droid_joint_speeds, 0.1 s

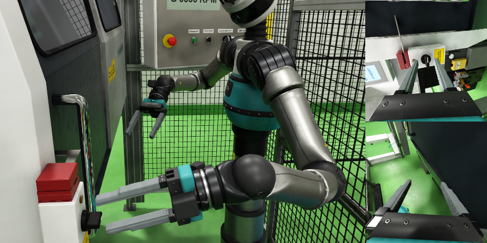R joints 14 61 -32 133 -110 43 -11, 354 -66 1012, 39 72 -57, 86 -50 -4, 80. L joints -21 37 54 105 -96 49 -127, 384 524 1098, 97 1 -23, -23 -2 -97, 42. Torso joints 322. Camera 317 971 1392, -9 -95 -31, -100 9 1

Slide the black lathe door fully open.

[0.01, 0.00, 0.00, 0.01, 0.00, 0.01, 0.01, 0.00, 0.00, 0.01, 0.09, 0.42, -0.49, 0.29, 1.30, 0.38, -0.004]
